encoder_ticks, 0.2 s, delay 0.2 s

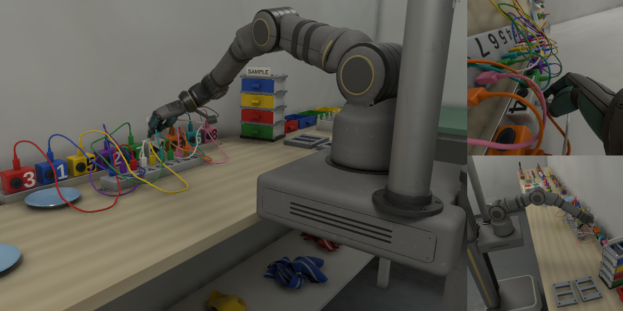R joints 12 65 -8 58 -99 -61 30, 675 -13 80, 56 15 -82, 13 95 27, 0, tips 3 39 101, 14 53 107, 6 37 53. Torso joints 534. Base. Camera -214 709 326, 62 -74 -26, -77 -64 0
2182,2792,1956,2713,918,1352,2390,0,3,39,101,14,53,107,6,37,53,534,0,0,2048

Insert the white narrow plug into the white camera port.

2202,2815,1964,2693,933,1344,2402,0,15,61,90,20,17,88,6,37,53,534,0,0,2048
